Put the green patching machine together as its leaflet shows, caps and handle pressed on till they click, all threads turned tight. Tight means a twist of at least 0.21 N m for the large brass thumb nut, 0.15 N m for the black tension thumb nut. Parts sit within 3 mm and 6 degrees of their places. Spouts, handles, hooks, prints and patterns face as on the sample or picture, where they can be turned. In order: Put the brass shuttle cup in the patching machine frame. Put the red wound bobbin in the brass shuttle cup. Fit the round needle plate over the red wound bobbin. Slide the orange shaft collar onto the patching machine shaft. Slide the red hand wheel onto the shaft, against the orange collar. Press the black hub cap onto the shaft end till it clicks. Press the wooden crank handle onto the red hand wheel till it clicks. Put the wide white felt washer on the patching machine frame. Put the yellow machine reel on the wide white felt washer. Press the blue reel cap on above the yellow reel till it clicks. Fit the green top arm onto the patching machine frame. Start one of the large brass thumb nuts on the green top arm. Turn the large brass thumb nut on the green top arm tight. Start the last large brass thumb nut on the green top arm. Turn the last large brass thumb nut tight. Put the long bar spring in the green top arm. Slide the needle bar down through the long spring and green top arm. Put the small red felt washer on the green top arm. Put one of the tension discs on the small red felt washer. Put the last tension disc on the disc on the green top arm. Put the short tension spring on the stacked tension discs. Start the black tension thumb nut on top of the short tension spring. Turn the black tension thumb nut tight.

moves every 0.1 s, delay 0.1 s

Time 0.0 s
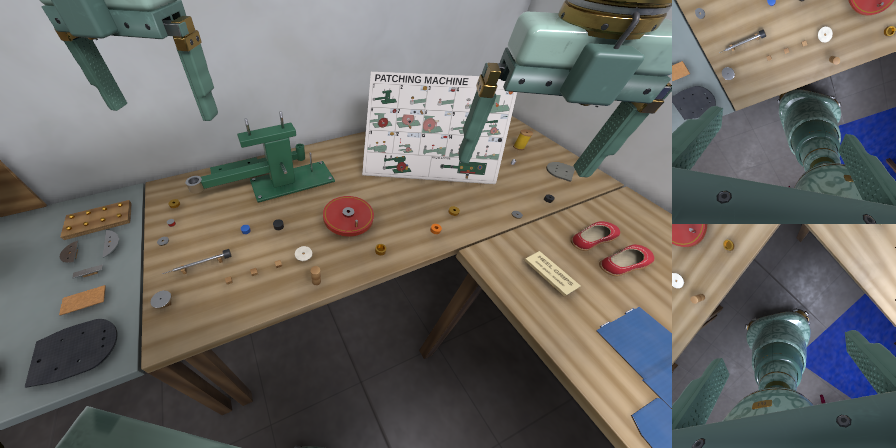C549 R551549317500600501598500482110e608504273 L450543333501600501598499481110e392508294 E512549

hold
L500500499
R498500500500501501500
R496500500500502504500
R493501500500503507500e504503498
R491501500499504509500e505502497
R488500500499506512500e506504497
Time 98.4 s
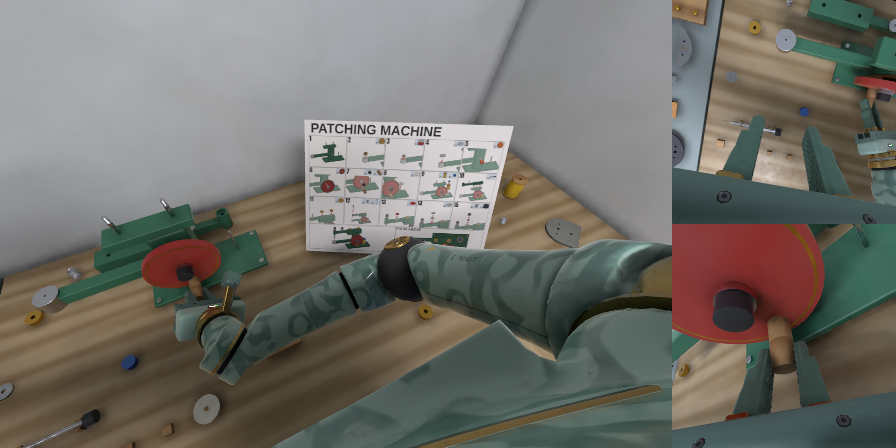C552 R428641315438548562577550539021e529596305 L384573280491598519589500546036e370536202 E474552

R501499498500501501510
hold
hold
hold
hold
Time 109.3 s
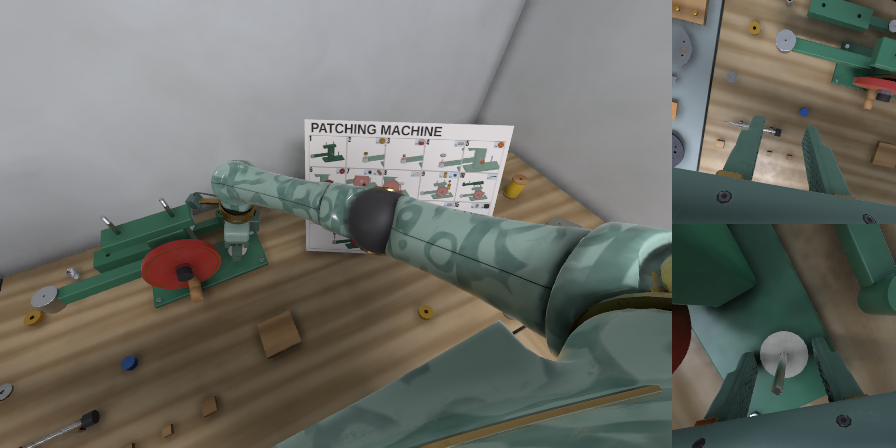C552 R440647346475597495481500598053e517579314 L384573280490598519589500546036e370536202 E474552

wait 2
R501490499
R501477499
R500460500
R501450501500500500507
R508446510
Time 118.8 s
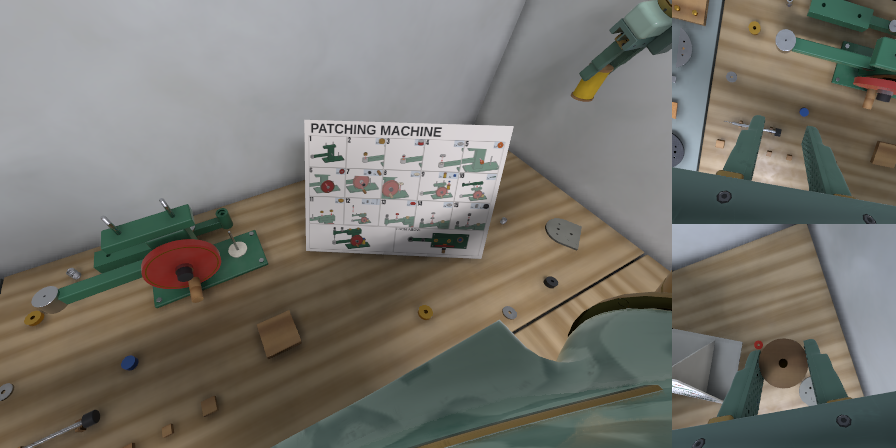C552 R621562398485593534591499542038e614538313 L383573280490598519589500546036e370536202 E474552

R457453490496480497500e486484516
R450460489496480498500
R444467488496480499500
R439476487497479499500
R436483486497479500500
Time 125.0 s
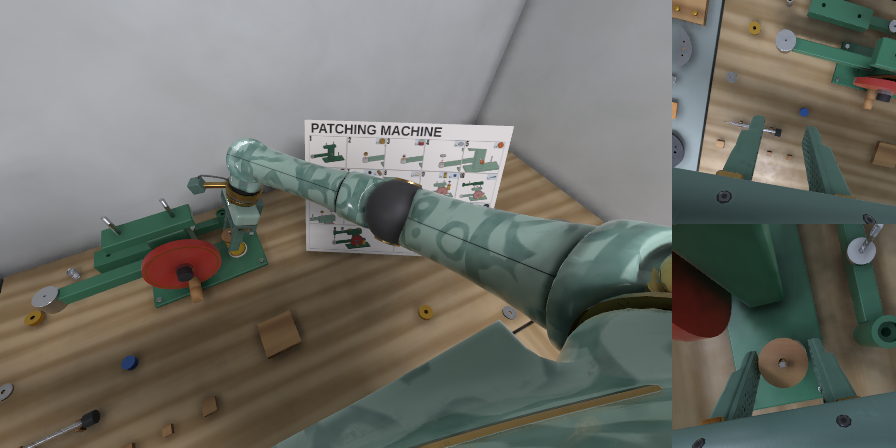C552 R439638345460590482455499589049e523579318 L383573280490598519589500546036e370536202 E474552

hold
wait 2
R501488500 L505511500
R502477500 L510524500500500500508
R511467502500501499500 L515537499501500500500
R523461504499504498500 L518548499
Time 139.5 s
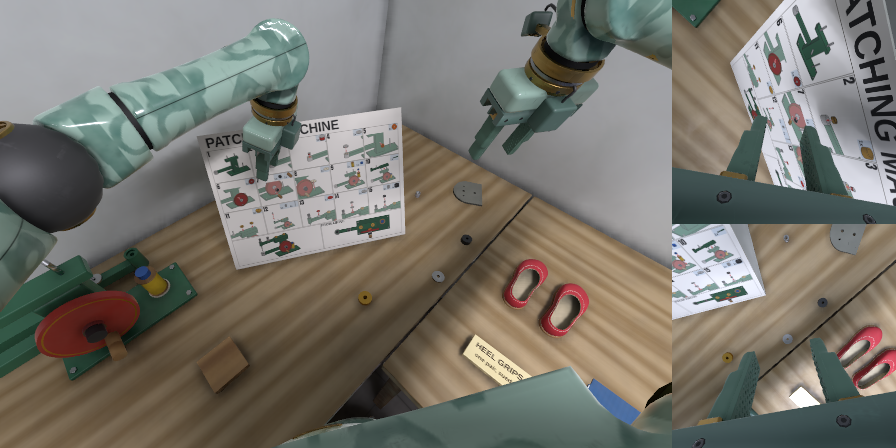C552 R576573336496598521599501511049e630540278 L485595361476597511540500592033e447544305 E495552

E640500
E623500
E593500
E557500
hold
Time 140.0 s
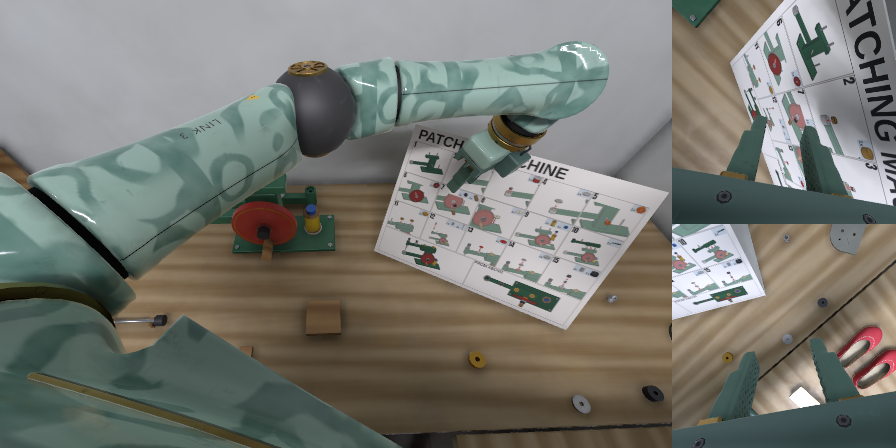C552 R623573270510598519585501448049e631540191 L567595345488597523588500548033e502544324 E533552

hold
hold
hold
hold
hold
L491493504
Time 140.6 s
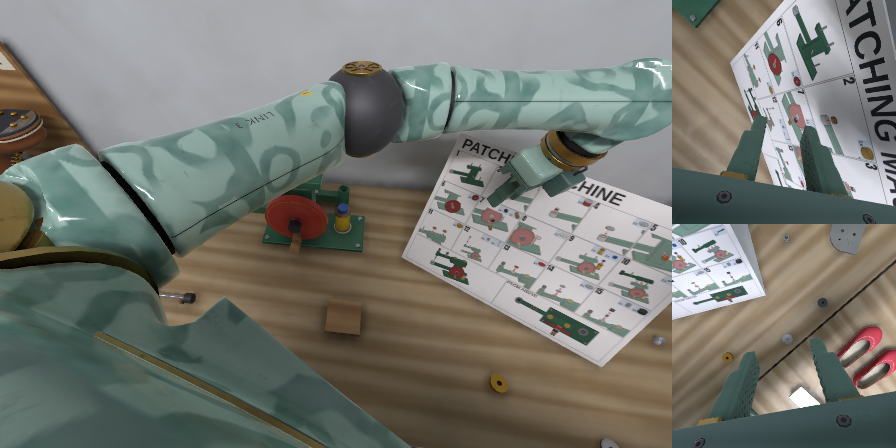C552 R625573262511598518582501442049e628540183 L574595341489597524590500543033e508544324 E536552

L482486509500500500531
L471479515
L462475519
L455475523
L450477526e452477527
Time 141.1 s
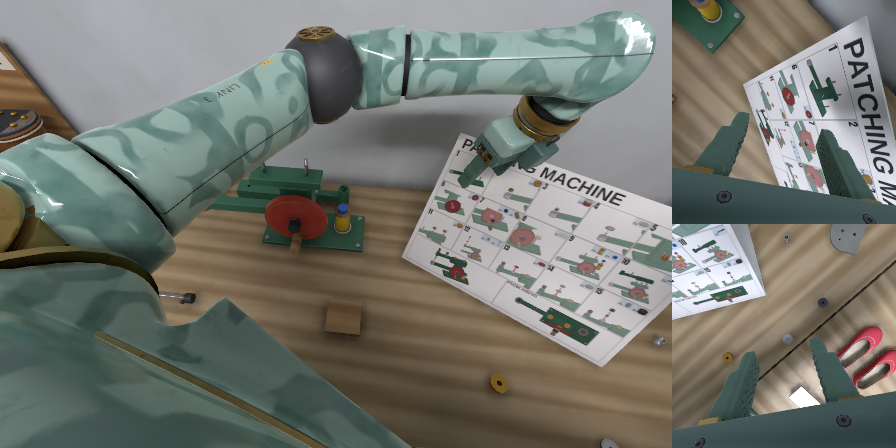C552 R625573262511598518582502442049e628540183 L558585349490597524591499542064e492538336 E536552

L447481527e450479523
L445484527499499501500e448488519
L445489527
L445494528
L445499529499496499500
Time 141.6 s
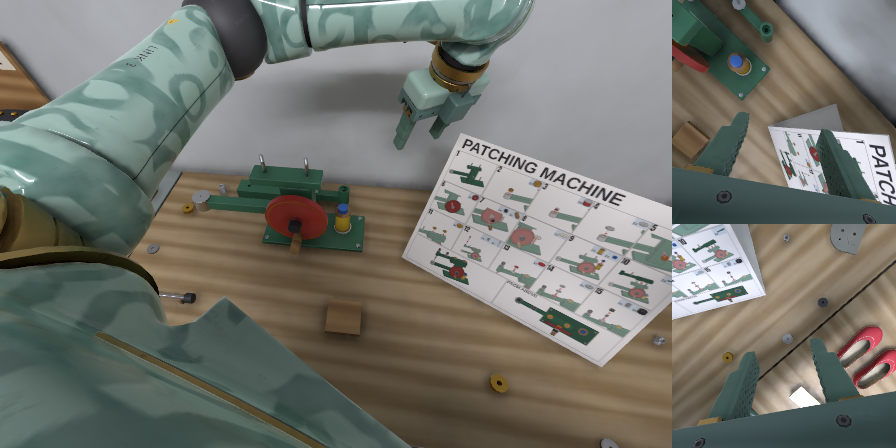C552 R625573262511598518582502442049e628540183 L530578363490597524590499543064e464533345 E536552

L445505528498492498500e447508504
L445511526498487497500e451513501
L447515526497483495500
L449521525497480494500
L450525524497479494500
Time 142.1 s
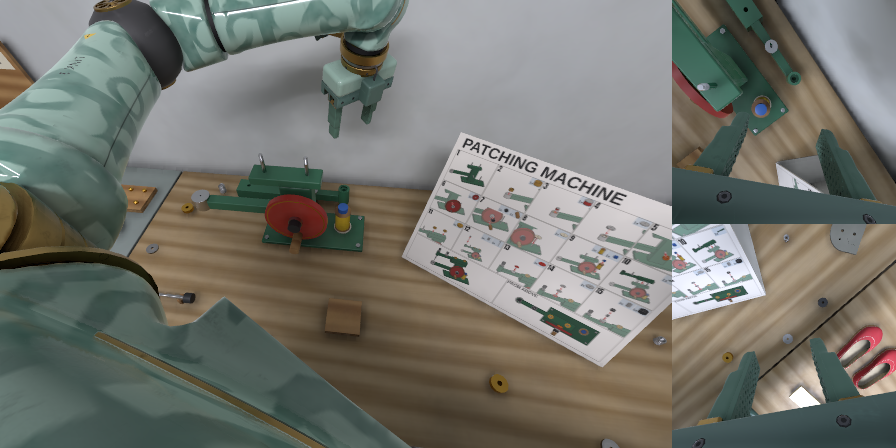C552 R625573262511598518582502442049e628540183 L502584376493598518577494564064e438538345 E536552

L453530522497480495500
L456534522497480496500
L459538520496480496500
L462542518496480496500
L465546516497480496500
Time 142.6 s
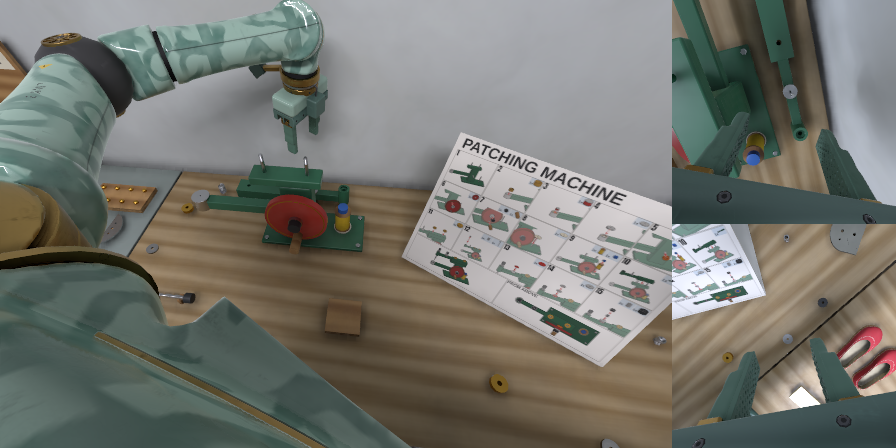C552 R625573262511598518582502442049e628540183 L479603387496600508547495588064e423546340 E536552

L469549514497480496500
L474551512496480497500
L479552509496481497500
L486548506498486498500
L491541503499491499500
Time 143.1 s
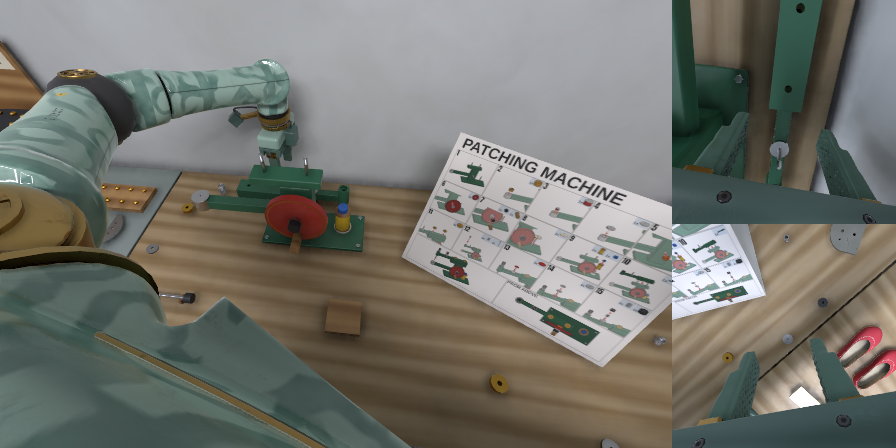C552 R625573262511598518582501442049e628540183 L466630393500600501515499599064e422555338 E536552

L496531501499495499500
L499522500
L500511500
hold
L501500500
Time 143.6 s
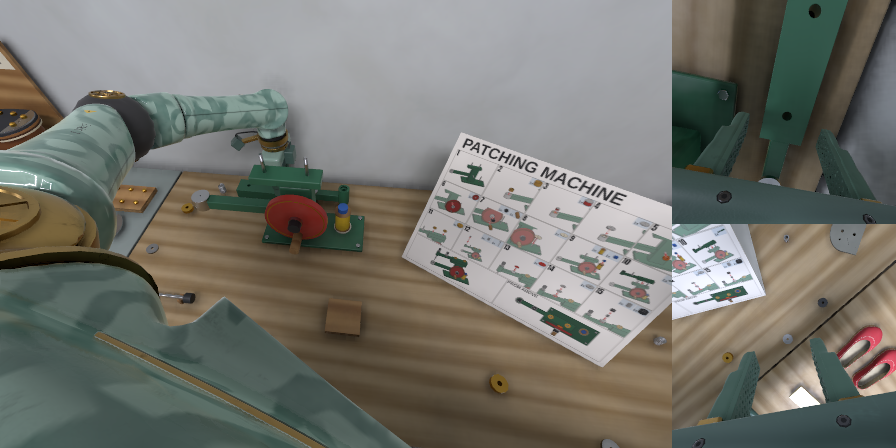C552 R625573262511598518582501442049e628540183 L464640394501600500510500599064e425560338 E536552

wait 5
L500499499
hold
L500499500
hold
hold
L501504500
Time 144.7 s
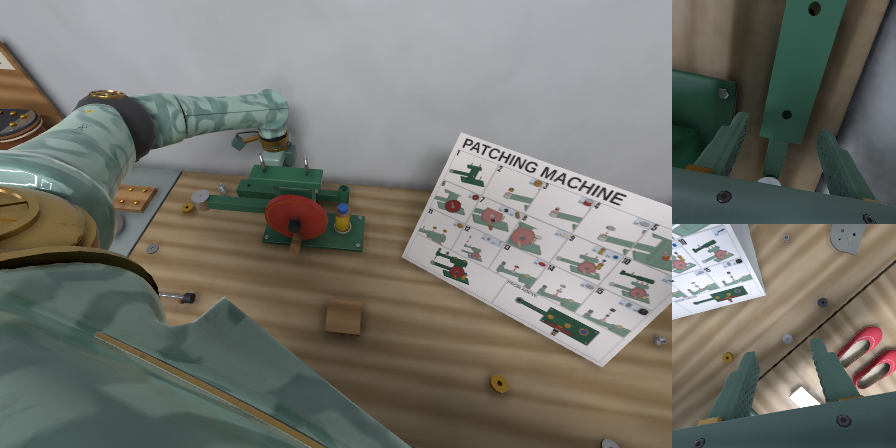C552 R625573262511598518582501442049e628540183 L465640394501600500510500599064e426560338 E536552

L502509500
L501513500
L501514500501500501500
L500514500
L500512499
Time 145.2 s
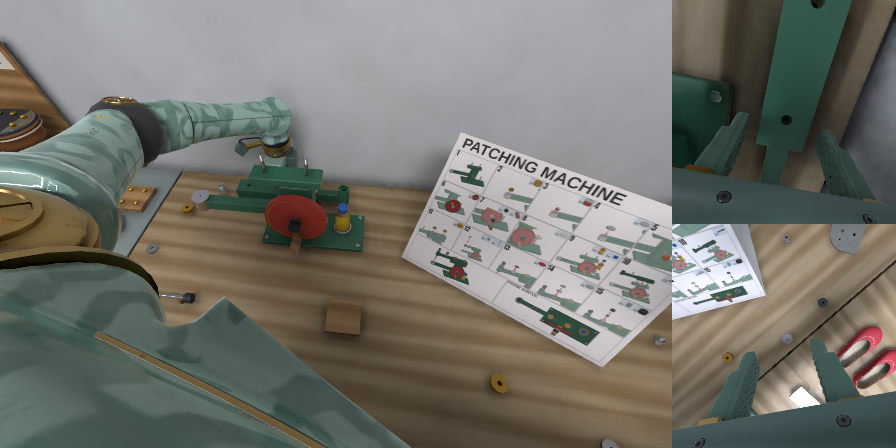C552 R625573262511598518582501442049e628540183 L465645394500600500510500599064e429563338 E536552

L500508500
L500505500
L499503500
hold
hold
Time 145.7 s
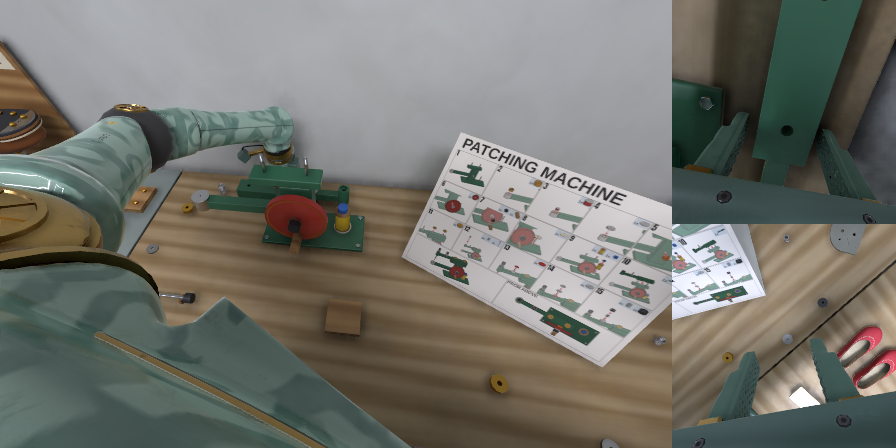C552 R625573262511598518582501442049e628540183 L465649394500600500510500599064e430565338 E536552

L500499499500500500460
L500499499500500500460
L500500500500500500460
L500500500500500500490
L500500500500500500490
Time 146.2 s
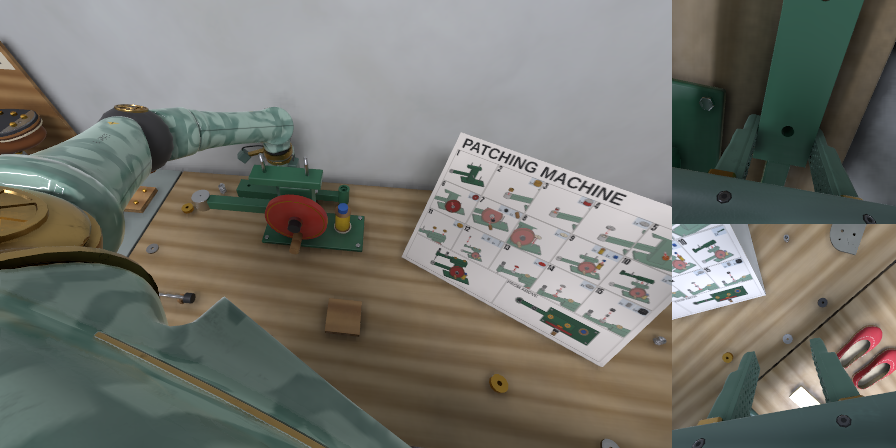C552 R625573262511598518582501442049e628540183 L465649394500600500510500599044e430565338 E536552

L500500500500500500490
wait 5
L500491500
L500481500
L500467501
L501456500
L500449500
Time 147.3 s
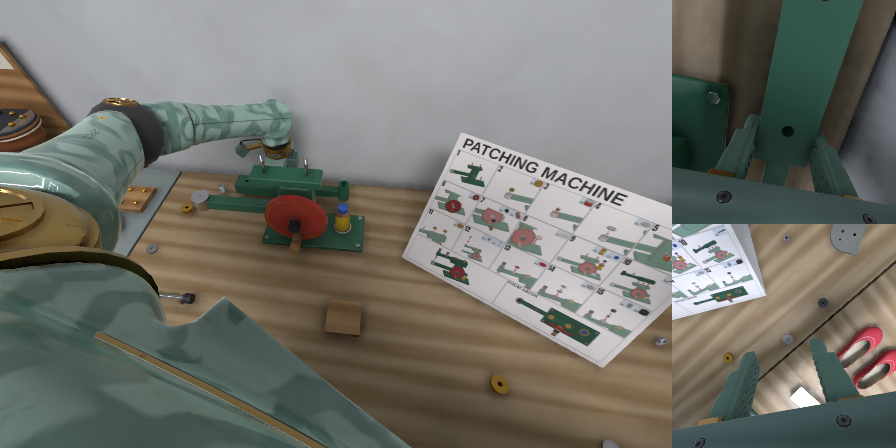C552 R625573262511598518582501442049e628540182 L465640394500600500510500599044e425559338 E536552

L500447500
L500445500
L501446500
L501445500
L501445500
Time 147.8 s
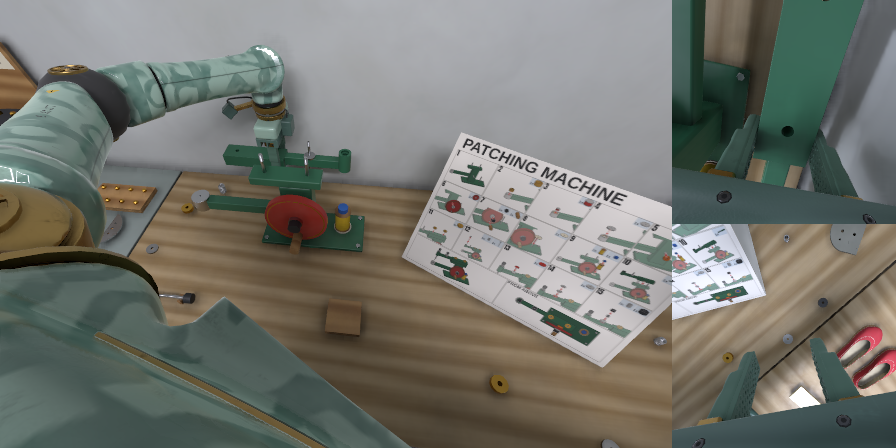C552 R625573262511598518582501442049e629540182 L465614394500600500510500599044e420549338 E536552

L501446500
L501448500e499479501
L501453499
L500460496500501499500
L499473488500508500500
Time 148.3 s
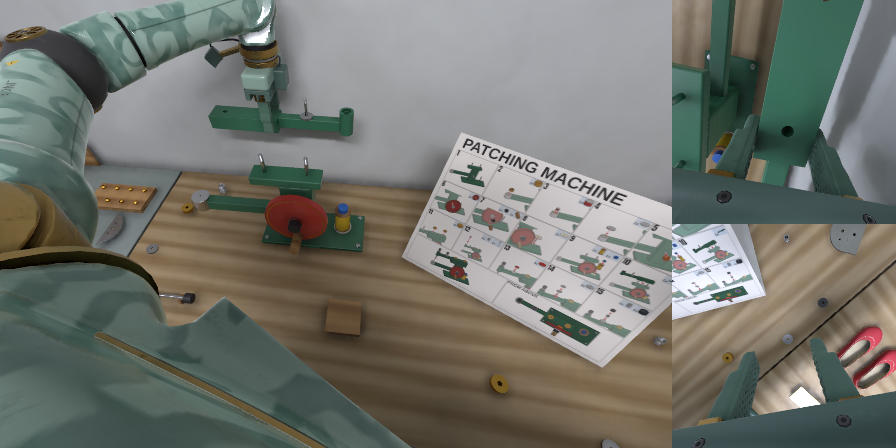C552 R625573262511598518582501442049e628540182 L465589393500600500511500599044e418540338 E536552

L498484481500518500500
L498490479499527500500
L498493481499532499500
L498494483500535499500
L498494484500536500500
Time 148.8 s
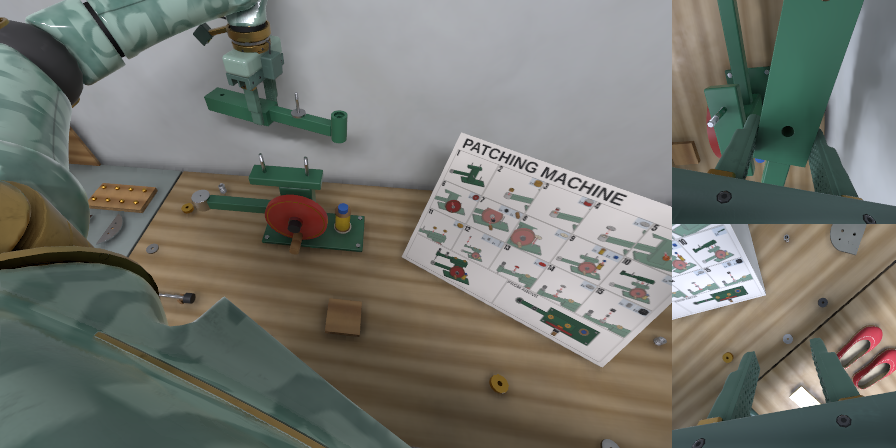C552 R625573262511598518582501442049e628540182 L464584385501600500551499586044e412539334 E536552

L498495484500535500500
L498495485500534500500
L497495485500534500500
L497495484499535500500
L497495484499535500500
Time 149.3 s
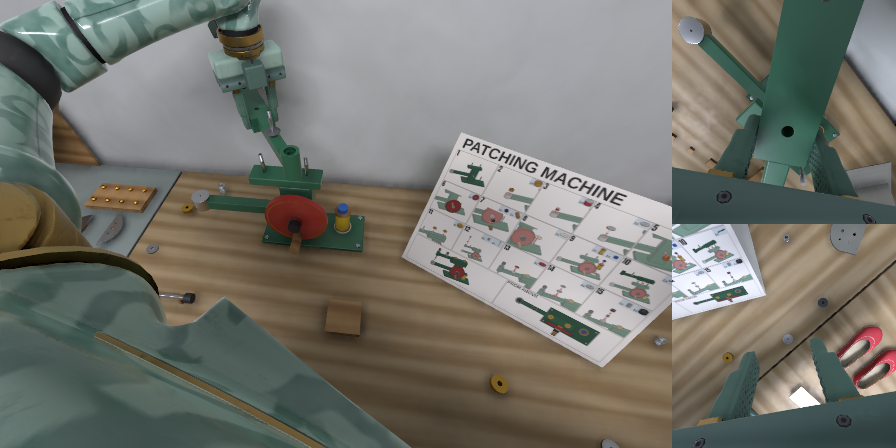C552 R625573262511598518582501442049e628540182 L463582377501600500593499536044e407540331 E536552

L498496484500535500500
L498496484500535500500
L498495484500535500500
L497496485500534500500
L497496485500535500500
